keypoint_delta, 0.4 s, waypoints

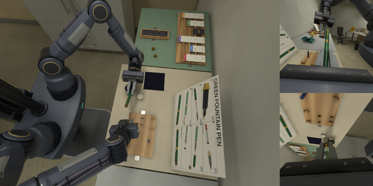R -78 708 172, 9 80 59, -99 15 -5, 13. L -78 729 328, -13 0 -99, -99 0 13, 13. Base. Camera 895, -4 91 41, 100 4 0

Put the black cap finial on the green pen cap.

R486476494490457547518481524 L500500500504500499495500501 B500500500
